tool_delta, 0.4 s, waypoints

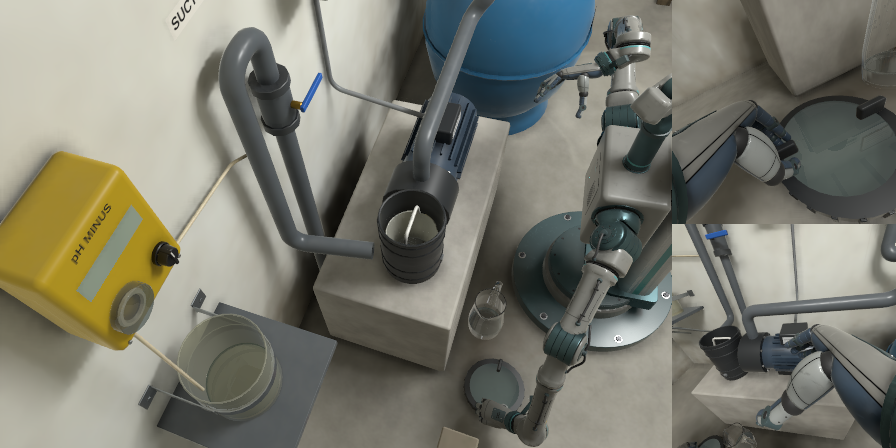R 453 1193 1049, -41 68 -60, -85 -6 52, 93, tips 15 -10 122, 21 103 119, 4 105 123, -13 105 119, -28 101 98. L 272 1927 440, 3 95 31, 93 9 -36, 26, tips 17 -25 123, 21 -67 123, 4 -64 123, -12 -63 119, -27 -65 108. Camera 1975, -10 85 52, 99 12 0

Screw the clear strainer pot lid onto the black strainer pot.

R500500500500500500500 L501498503501500500484t499492499i500508499m500509500r500508500l500509500
